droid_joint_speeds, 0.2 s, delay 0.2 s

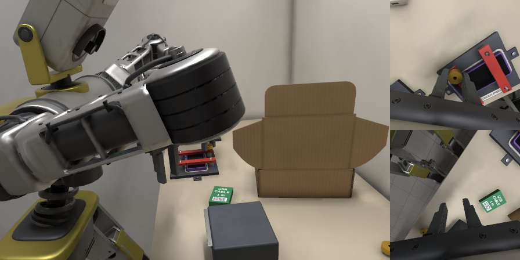R joints 108 18 -91 130 -74 83 -31, 241 -20 112, 0 0 -100, 62 79 0, 32. L joints -47 118 39 128 98 -69 -169, 339 263 49, 0 0 -100, -72 -70 0, 27. Torso joints 361. Base. Camera 333 -579 423, -4 94 -35, 100 1 -9

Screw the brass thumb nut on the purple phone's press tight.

[0.00, 0.00, 0.00, 0.00, 0.00, 0.00, 0.00, 0.71, 0.07, 0.05, -0.09, 0.00, 0.03, 0.05, 2.23, 0.57, 0.000, 0.000, 0.000, 0.00]
